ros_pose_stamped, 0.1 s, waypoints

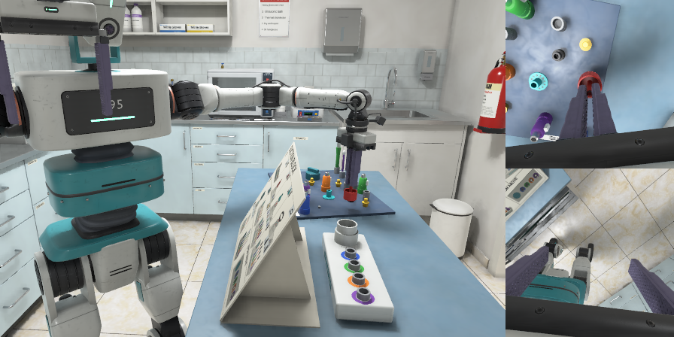R 345 -140 405, 0 0 -100, 0 -100 0, 128. L 336 670 110, 0 0 -100, 98 -21 0, 9. Base. Camera 1002 -264 495, -75 59 -30, 62 79 1
right_pose: {position: {x: 0.3446, y: -0.1399, z: 0.4049}, orientation: {x: 1.000, y: 0.000, z: 0.000, w: 0.000}}
right_gripper: {position: 0.1280}
left_pose: {position: {x: 0.3358, y: 0.6704, z: 0.1097}, orientation: {x: -0.777, y: -0.630, z: 0.000, w: 0.001}}
left_gripper: {position: 0.0087}
base: {forward: 0.0000, left: 0.0000, turn_left: 0.000}

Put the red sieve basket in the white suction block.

right_pose: {position: {x: 0.3453, y: -0.1411, z: 0.4048}, orientation: {x: 1.000, y: 0.000, z: 0.000, w: 0.000}}
left_pose: {position: {x: 0.3482, y: 0.6515, z: 0.1223}, orientation: {x: -0.777, y: -0.629, z: -0.003, w: 0.001}}
left_gripper: {position: 0.0005}
base: {forward: 0.0001, left: 0.0000, turn_left: -0.001}
